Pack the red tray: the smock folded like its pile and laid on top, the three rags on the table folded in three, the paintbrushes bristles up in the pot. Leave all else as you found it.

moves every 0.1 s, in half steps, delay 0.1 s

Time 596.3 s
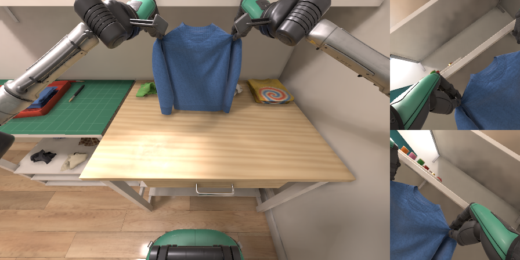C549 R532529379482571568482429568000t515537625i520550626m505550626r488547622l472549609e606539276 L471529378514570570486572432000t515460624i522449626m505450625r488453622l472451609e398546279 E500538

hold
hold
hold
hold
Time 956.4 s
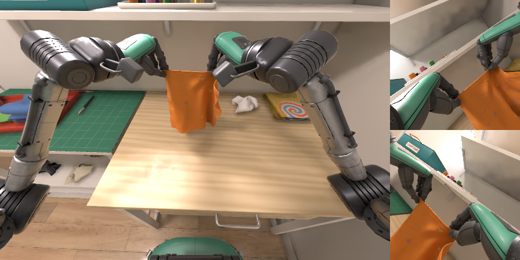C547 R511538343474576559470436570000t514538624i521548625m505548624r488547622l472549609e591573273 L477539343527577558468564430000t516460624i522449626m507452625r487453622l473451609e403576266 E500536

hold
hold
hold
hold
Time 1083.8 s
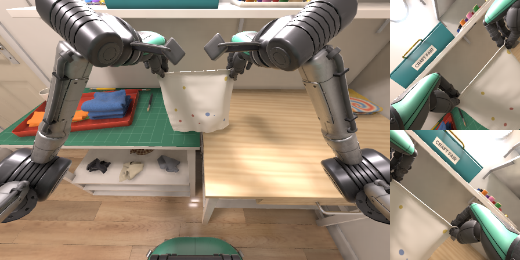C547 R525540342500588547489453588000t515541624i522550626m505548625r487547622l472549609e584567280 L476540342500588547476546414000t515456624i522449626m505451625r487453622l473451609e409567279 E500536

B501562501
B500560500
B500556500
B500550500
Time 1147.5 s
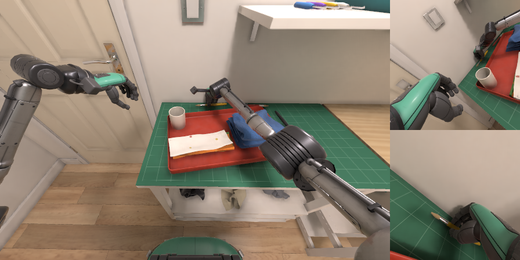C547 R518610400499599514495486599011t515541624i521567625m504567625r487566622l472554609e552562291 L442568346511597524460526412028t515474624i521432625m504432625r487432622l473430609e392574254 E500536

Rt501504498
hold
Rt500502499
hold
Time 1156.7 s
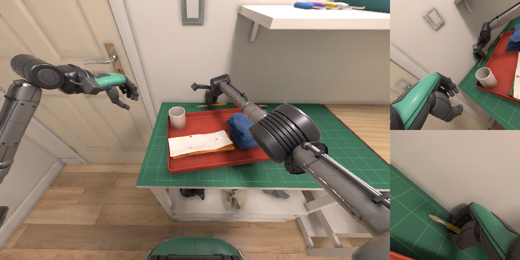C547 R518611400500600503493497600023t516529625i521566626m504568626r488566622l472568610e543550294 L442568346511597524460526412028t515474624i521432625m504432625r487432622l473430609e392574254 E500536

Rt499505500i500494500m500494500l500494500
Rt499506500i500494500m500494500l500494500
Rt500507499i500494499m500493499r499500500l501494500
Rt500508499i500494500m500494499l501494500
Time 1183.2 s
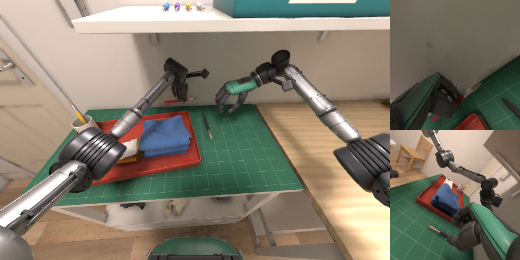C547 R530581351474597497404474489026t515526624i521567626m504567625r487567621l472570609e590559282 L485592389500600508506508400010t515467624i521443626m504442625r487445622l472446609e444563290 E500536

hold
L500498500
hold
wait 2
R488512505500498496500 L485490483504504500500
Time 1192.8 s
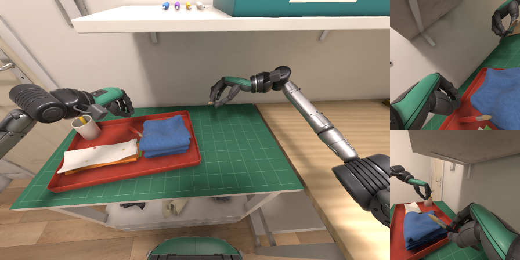C547 R518572354434571476433459562010t515531625i522555626m504556625r488555622l473551609e593568275 L441574339511594532472534410000t515461624i521448626m504446626r487449622l472447609e382568238 E500536

R502484498487520517500 Lt501495498i499504498m500501499
R500492498493512510500 Lt501492497i499505498m500501499
Lt501493498
R500500500 Lt501497499i500503499
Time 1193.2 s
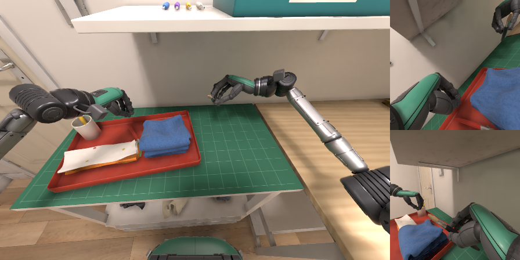C547 R518569353424561480447459574010t515531625i522555626m504556625r488555622l473551609e596571271 L441574339511594532472534410000t515458624i521449625m504448624r487449622l472447609e382568238 E500536

R500500500
R500498500498502502500
R498494498494508508500
R498492496489516513500
R498492496485520517500
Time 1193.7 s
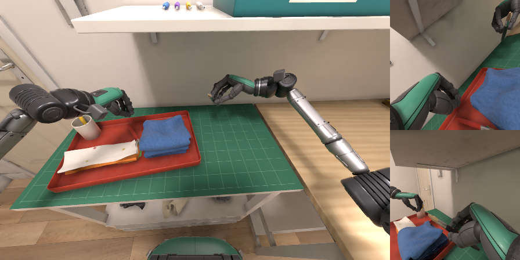C547 R518568353422559481450459576010t515531625i522555626m504556625r488555622l473551609e597572270 L441574339511594532472534410000t515459624i521449625m504448624r487449622l472447609e382568238 E500536

R498492498485522519500
R496490498487522519500
R496488496487522519500
R498490496485520519500
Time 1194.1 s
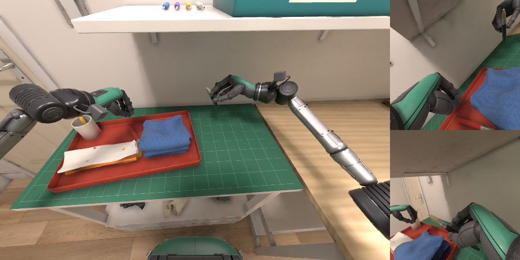C547 R517566353413548487467463587010t515531625i522555626m504556625r488555622l473551609e600574264 L441574339511594532472534410000t515459624i521449625m504449624r487449622l472447609e382568238 E500536

R496492496485520519500
R496492498485522517500
R496490496485522517500
R496490496485522517500
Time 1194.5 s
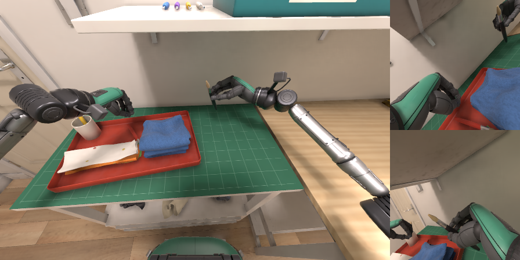C547 R516564353407535497486471595010t515531625i522555626m504556625r488555622l473551609e603574260 L441574339511594532472534410000t515459624i521449625m504449624r487449622l472447609e382568238 E500536

R496492496485522519500
R496492496485520519500
R494490494485520519500
R492488494485520519500
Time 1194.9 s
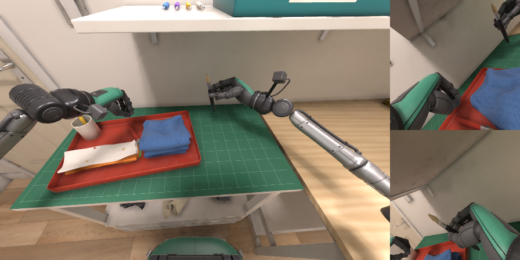C547 R515562353403524509504482598010t515531625i522555626m504556625r488555622l473551609e608570257 L441574339511594532472534410000t515459624i521449625m504449624r487449622l472447609e382568238 E500536

R492488494485520519500e475546485
R494490496485522519500e457566482
R496490500487522517500e449566483
R500494500491514510500e463544488
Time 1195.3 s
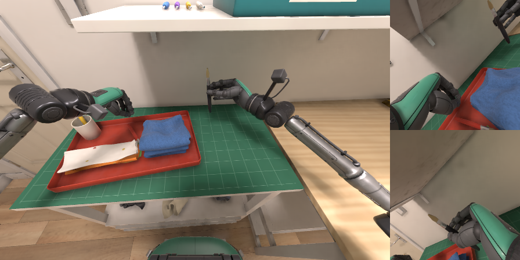C548 R513559352403513523523496597010t515531625i522555626m504556625r488555622l473551609e602581253 L441574339511594532472534410000t515459624i521449625m504449624r487449622l472447609e382568238 E500536

Rt499510497i499492497m500499500r500498499
hold
hold
hold
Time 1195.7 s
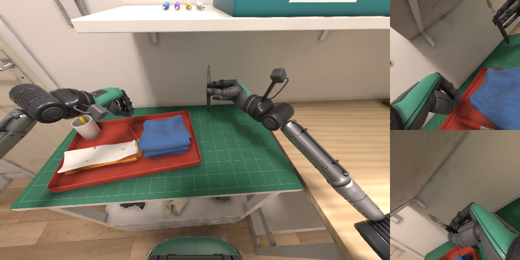C547 R513558352404511527527500596010t515531625i521555626m504557626r488554621l473551609e600583252 L441574339511594532472534410000t515459624i521449625m504449624r487449622l472447609e382568238 E500536

B500504501
B499511501
B498519502
B497527503
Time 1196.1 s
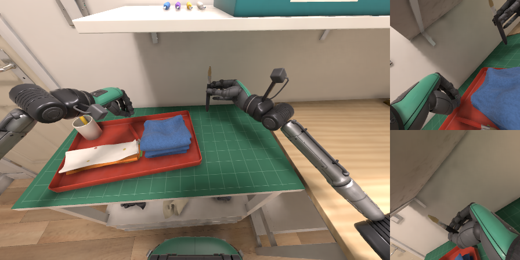C547 R513559352404510526527500596010t514531625i521555626m504557626r488554621l473551609e599583252 L441574339510594532472534410000t515459624i521449625m504449624r487449622l472447609e381568238 E500536

B496534504
B496540505
Rt501511498m500497499r500499500 B495546506
B495551506
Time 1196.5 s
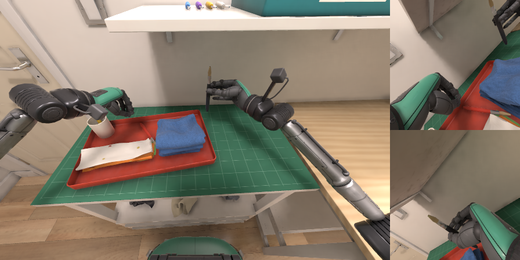C547 R513558352404511526526500596010t514531625i521555626m504557626r488554621l473551609e600583252 L441574339510594532472534410000t515459624i521449625m504449624r487449622l472447609e382568238 E500536

B494555506
B494557507
B494559507
B494560507
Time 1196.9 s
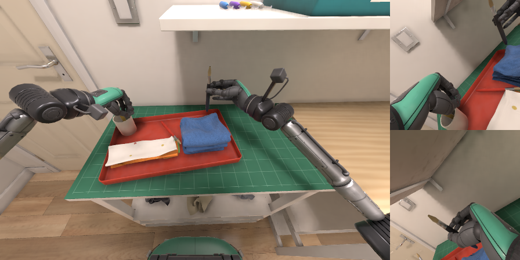C548 R513559352404511526526500596010t515531626i521555626m504556626r488554621l473551609e600583252 L441574339511594532472534410000t515459624i521449625m504449624r487449622l472447609e382568238 E500536

B493561507
B493559507
B494557507
B495553507
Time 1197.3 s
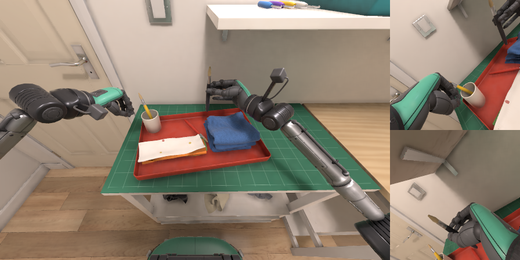C548 R513559352404511526527500596010t515531626i521555626m504556626r488554621l473551609e600583252 L441574339511594532472534410000t515459624i521449625m504449624r487449622l472447609e382568238 E500536

B495549506
B495543505
B496537504
B497531504
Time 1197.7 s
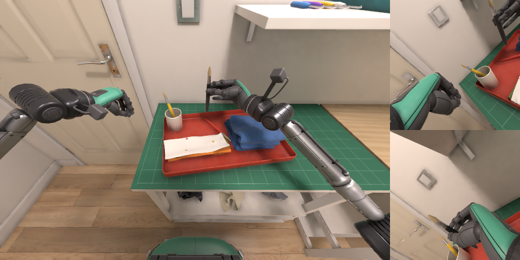C548 R513559352404511526527500596010t515531626i521555626m504556626r488554621l473551609e601583252 L441574339511594532472534410000t515459624i521449625m504449624r487449622l472447609e383568238 E500536

B498524503
B498516502
hold
hold
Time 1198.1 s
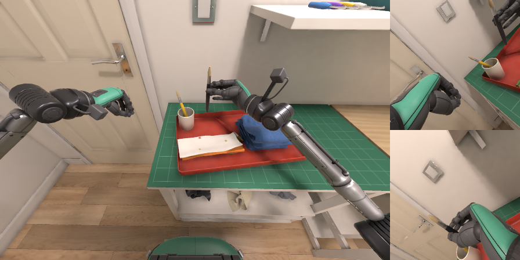C548 R513559352404511526527500596010t515531626i521555626m504556626r488554621l473551609e601583252 L441575339511594532472534410000t515459624i521449625m504449624r487449622l472447609e383568238 E500536

Rt502511497
hold
hold
hold
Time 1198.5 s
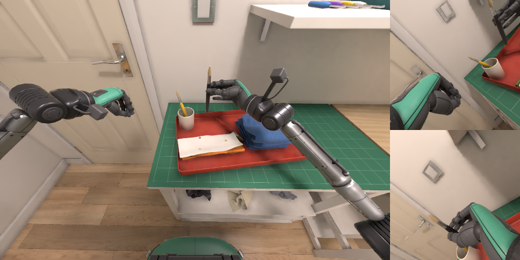C547 R513559352404511526527500596009t515531625i521555626m504556626r488554621l473551609e600583252 L441574339511594532472534410000t515459624i521449625m504449624r487449622l472447609e382568238 E500536

hold
hold
R487502517496500502500
R470502534490500503500
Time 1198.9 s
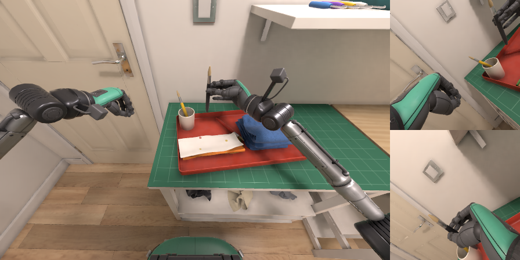C547 R513558352404511526527500596009t515531625i521555626m504556626r488554621l473551609e600583252 L441574339511594532472534410000t515459624i521449625m504449624r487449622l472447609e382568238 E500536

R460504542488502505500
R462504542488502505500
R462504542488502503500
R464502542488502503500
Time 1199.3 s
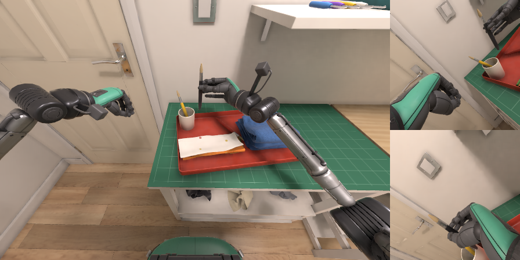C547 R505560361404510526527509596009t515531625i521555626m504556626r488554621l473551609e589585262 L441574339511594532472534410000t515459624i521449625m504449624r487449622l472447609e382568238 E500536

R462504540488502505500
R466504538490500505500
R477502523494500502500
R492500508
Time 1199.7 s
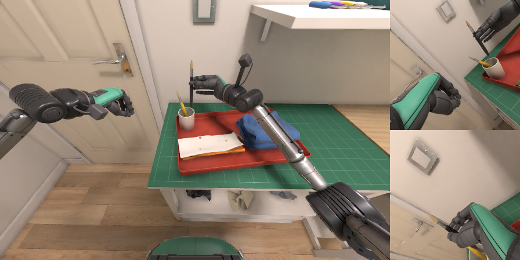C547 R497560369404510525527517595009t515531625i521555626m504556626r488554621l473551609e581584269 L441574339511594532472534410000t515459624i521449625m504449624r487449622l472447609e382568238 E500536

hold
hold
R500512498
R498526496
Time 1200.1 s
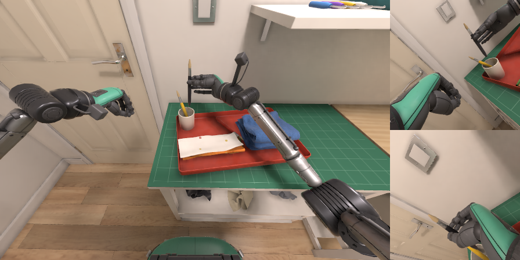C547 R496560369404510526527517595009t515531625i521555626m504556626r488554621l473551609e580584269 L441574339511594532472534410000t515459624i521449625m504449624r487449622l472447609e382568238 E500536

R498534496
R498532496
R498532496
R498532496e503506490
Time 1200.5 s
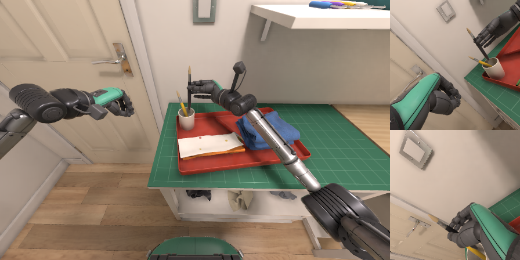C547 R496568368404510526527517595009t515531625i521555626m504556626r488554621l473551609e580587266 L441574339511594532472534410000t515459624i521449625m504449624r487449622l472447609e382568238 E500536

R498532496e503506490
R498534496e501508488
R498534496e499508488
R498530496
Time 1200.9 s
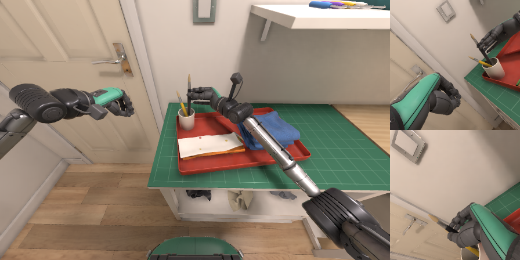C547 R495575367404510526527517595009t515531625i521555626m504556626r488554621l473551609e581588264 L441574339511594532472534410000t515459624i521449625m504449624r487449622l472447609e382568238 E500536

R500520496
hold
hold
hold
